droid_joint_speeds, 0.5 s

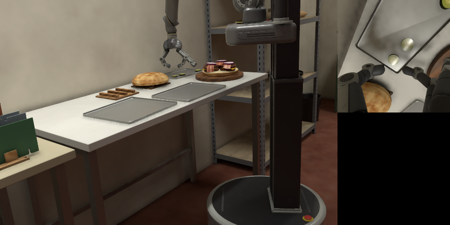R joints 20 59 -35 90 30 54 92, 493 -422 915, 1 0 -100, -100 1 -1, 42, tips 0 -34 157, 30 125 157, 0 31 160, -30 125 157. Torso joints 884. Base. Camera 135 1706 1252, 18 -94 -28, -98 -17 -8

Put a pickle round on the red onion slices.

[0.03, 0.17, 0.06, -0.04, 0.18, -0.15, 0.09, 0.72, 0.000, 0.000, 0.000, 0.000, 0.000, 0.000, 0.000, 0.000, 0.000, 0.000, 0.000, 0.000, 0.000, 0.000, 0.000, 0.000]
